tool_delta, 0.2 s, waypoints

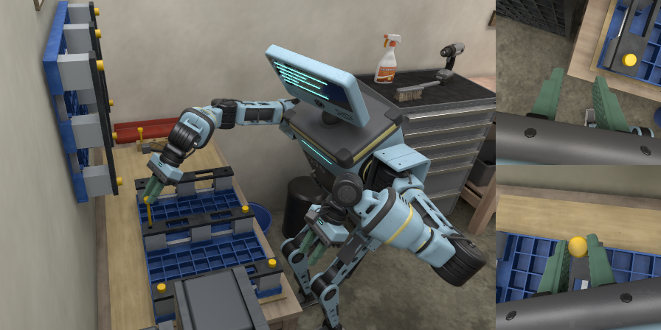R -258 742 909, -48 79 -38, -62 0 78, 20. L 194 745 703, -34 93 -15, -39 0 92, 33. Base. Camera 974, 3 56 83, 100 -5 0

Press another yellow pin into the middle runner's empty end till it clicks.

R496501507500500500480 L500500500
